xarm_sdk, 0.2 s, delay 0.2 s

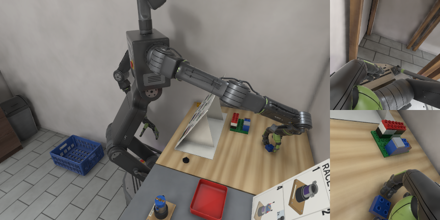R 497 -447 801, -2 -8 -100, 9 99 -8, 43, tips 15 18 124, 23 76 125, 6 76 125, -10 40 66, -21 39 59. L -9 111 556, -35 -70 -63, -94 27 21, 96, tips 15 12 123, 21 -106 124, 4 -106 125, -12 -107 122, -28 -104 102. Base. Camera -156 -1000 1464, 21 83 -53, 96 -27 -4
right.set_servo_cartesian([497.2, -446.7, 800.7, -175.6, -0.5, 174.6])
right.set_gripper_position(380)
right.move_thumb(15.0, 17.9, 123.9)
right.move_index(23.4, 75.6, 125.2)
right.move_middle(6.5, 76.1, 125.5)
right.move_ring(-9.9, 40.0, 66.4)
right.move_little(-20.8, 38.9, 59.5)
left.set_servo_cartesian([-8.7, 111.0, 556.3, 161.1, -48.5, -91.9])
left.set_gripper_position(850)
left.move_thumb(15.2, 12.0, 123.1)
left.move_index(21.1, -105.7, 124.2)
left.move_middle(4.0, -106.3, 125.3)
left.move_ring(-12.5, -106.8, 121.6)
left.move_little(-28.0, -104.4, 102.2)
base.move(0.0, 0.0, 0.0)

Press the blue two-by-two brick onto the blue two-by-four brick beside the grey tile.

right.set_servo_cartesian([497.5, -446.7, 800.6, -175.6, -0.5, 174.6])
right.set_gripper_position(261)
right.move_thumb(15.1, 24.5, 123.9)
right.move_index(23.4, 68.4, 125.2)
right.move_middle(6.5, 68.0, 124.8)
right.move_ring(-9.9, 40.1, 66.6)
right.move_little(-20.4, 38.8, 59.3)
left.set_servo_cartesian([-8.5, 111.0, 556.3, 161.1, -48.5, -91.9])
left.move_thumb(15.0, 11.9, 123.1)
left.move_index(21.1, -105.6, 124.2)
left.move_middle(3.9, -106.2, 125.3)
left.move_ring(-12.6, -106.9, 121.5)
left.move_little(-28.1, -104.4, 102.2)
